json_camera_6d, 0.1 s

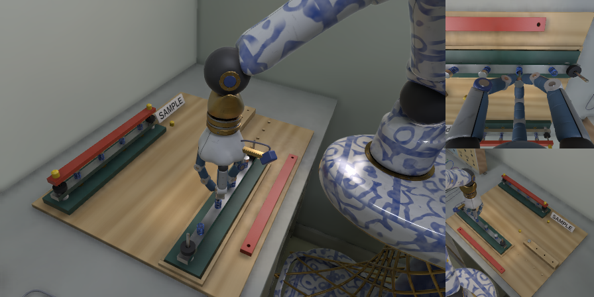R -8 80 648, -6 79 61, -82 30 -48, 11, tips 0 -15 146, 11 6 146, -12 6 146. Base. Camera 564, 6 -79 -61
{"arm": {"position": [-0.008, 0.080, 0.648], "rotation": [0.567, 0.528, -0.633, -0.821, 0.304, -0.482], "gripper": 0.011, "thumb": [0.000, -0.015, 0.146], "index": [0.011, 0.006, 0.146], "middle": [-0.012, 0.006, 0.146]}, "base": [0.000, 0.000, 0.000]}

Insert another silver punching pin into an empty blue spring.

{"arm": {"position": [-0.009, 0.083, 0.652], "rotation": [0.567, 0.528, -0.633, -0.822, 0.303, -0.483], "gripper": 0.000, "thumb": [0.000, -0.004, 0.141], "index": [-0.004, -0.002, 0.137], "middle": [0.003, -0.002, 0.137]}, "base": [0.000, 0.000, 0.000]}
